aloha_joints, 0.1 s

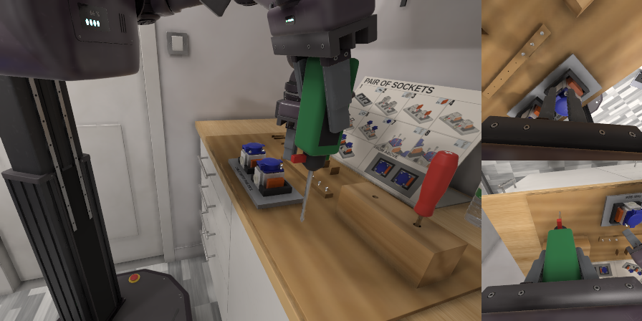R joints 117 48 -110 104 -68 9 118, 554 -181 257, 30 17 -94, -49 87 0, 42. L joints 102 10 -116 77 -71 17 -41, 528 44 116, -3 2 -100, -31 -95 -1, 17. Torso joints 837. Base. Camera 512 -476 317, -17 90 -41, 98 21 5
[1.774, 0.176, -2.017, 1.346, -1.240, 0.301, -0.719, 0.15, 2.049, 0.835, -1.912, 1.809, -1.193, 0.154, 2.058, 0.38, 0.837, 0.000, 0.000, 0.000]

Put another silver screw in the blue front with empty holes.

[1.718, 0.205, -1.998, 1.268, -1.252, 0.265, -0.523, 0.15, 2.050, 0.834, -1.911, 1.808, -1.194, 0.155, 2.058, 0.29, 0.837, 0.000, 0.000, 0.000]
